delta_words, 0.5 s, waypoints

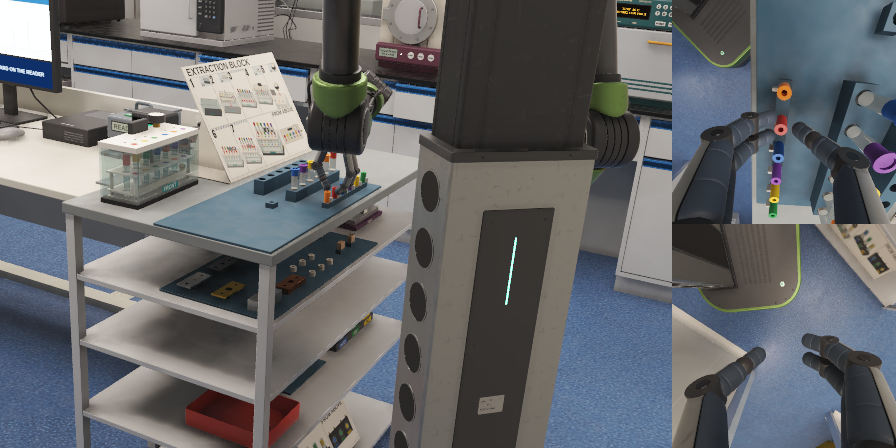R 411 722 1535, 0 100 0, -32 0 95, 39, tips 0 -29 145, 12 28 147, -12 28 147. L 31 528 1765, 0 100 0, -90 0 44, 17, tips 0 18 146, 12 -17 147, -12 -16 147. Base. Camera 1435, 2 33 94, 100 -7 0

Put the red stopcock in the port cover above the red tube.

R tipaway 0 open 1t500500500i500501499m500501499 L down 1 tipaway 0 close 11t500495500i500505500m500505500 B500501500
